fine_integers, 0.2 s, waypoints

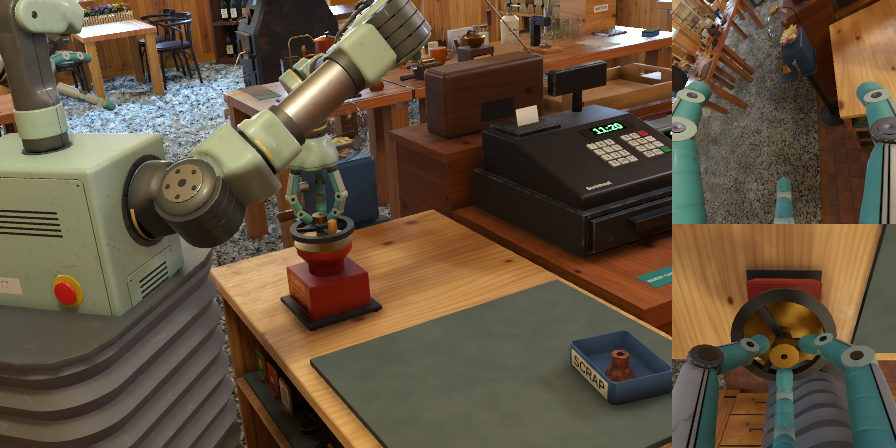R 435 -218 1074, 0 0 -100, -96 -27 0, 34, tips 0 -25 147, 22 13 147, -21 13 147. L 419 239 1301, 82 -29 -50, -39 -91 -11, 142, tips 0 82 147, 71 -41 147, -71 -41 147. Base. Camera -832 -774 1590, 86 36 -36, 35 -93 -10
43529,-21797,107398,25036,-18906,14,3393,0,-2509,14671,2158,1298,14693,-2098,1289,14697,41900,23886,130140,25610,-6099,15147,14210,0,8201,14657,7109,-4105,14652,-7109,-4104,14653,0,0,0

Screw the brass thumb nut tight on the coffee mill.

43550,-21766,107439,29965,-9406,-19,3360,0,-2470,14667,2099,1294,14687,-2114,1287,14692,41901,23885,130164,25619,-6107,15138,14210,0,8202,14656,7110,-4106,14652,-7110,-4105,14652,-19,-8,-3
